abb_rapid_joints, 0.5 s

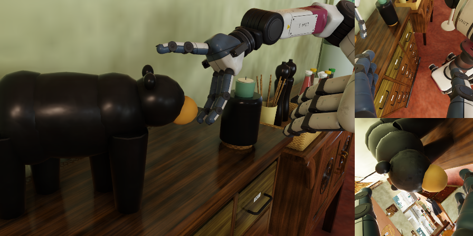R joints 170 57 23 112 119 25 28, 580 -283 243, 78 42 -46, -56 13 -82, 126, tips 0 -84 141, 23 82 142, 0 89 137, -23 82 142. L joints 142 33 58 93 -1 -69 0, 417 21 260, -27 -73 -63, -83 51 -23, 126, tips 0 76 145, 23 -74 147, 0 -74 147, -23 -74 147. Torso joints 328. Camera 693 370 420, -14 -93 -35, -99 13 4
T_ROB_R: MoveAbsJ [169.5,57.4,23.2,112.0,118.5,24.6,28.2], vmax, fine, tool0;
T_ROB_R: g_MoveTo 126.1;
T_ROB_R: Set_thumb [0.0,-84.1,140.6];
T_ROB_R: Set_index [23.0,82.0,141.8];
T_ROB_R: Set_middle [0.0,88.9,137.1];
T_ROB_R: Set_ring [-23.0,81.6,142.2];
T_ROB_L: MoveAbsJ [141.6,33.2,57.9,93.1,-1.3,-69.2,0.4], vmax, fine, tool0;
T_ROB_L: g_MoveTo 126.1;
T_ROB_L: Set_thumb [0.0,75.7,144.9];
T_ROB_L: Set_index [23.0,-74.1,146.5];
T_ROB_L: Set_middle [0.0,-74.1,146.5];
T_ROB_L: Set_ring [-23.0,-74.1,146.5];
Set_torso [327.8];

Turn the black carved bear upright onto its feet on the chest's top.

T_ROB_R: MoveAbsJ [169.6,72.1,39.0,120.0,102.1,43.0,42.2], vmax, fine, tool0;
T_ROB_R: Set_thumb [0.0,-83.6,140.9];
T_ROB_R: Set_index [23.0,81.7,142.0];
T_ROB_R: Set_middle [0.0,81.9,142.1];
T_ROB_R: Set_ring [-23.0,81.7,142.2];
T_ROB_L: MoveAbsJ [141.6,33.1,57.9,93.1,-1.4,-69.1,0.4], vmax, fine, tool0;
